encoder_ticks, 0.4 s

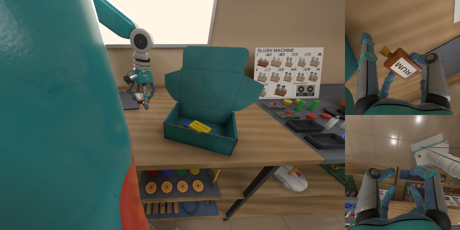R joints 52 62 -53 125 78 -95 -45, 361 -253 985, 0 0 -100, -42 91 0, 46, tips 0 -29 123, 29 0 123, 0 30 123, -30 0 123. L joints -2 101 -33 119 81 -64 23, 235 537 906, -13 11 -98, -99 8 14, 46, tips 0 30 123, 81 0 120, 0 -30 123, -75 0 122. Torso joints 526. Base. Head 60 35. Camera 120 76 1136, 41 70 -58, 86 -51 0
2636,2748,1447,3471,2935,966,1538,46,0,-29,123,29,0,123,0,30,123,-30,0,123,2028,3201,1674,3397,2965,1322,2314,46,0,30,123,81,0,120,0,-30,123,-75,0,122,526,0,0,2048,2726,2451

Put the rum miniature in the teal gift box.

2636,2748,1447,3471,2935,966,1538,46,0,-29,123,30,0,123,0,30,123,-30,0,123,2126,3110,1703,3542,2922,1186,2587,32,0,15,118,85,0,117,0,-9,115,-75,0,122,525,0,0,2048,2725,2452
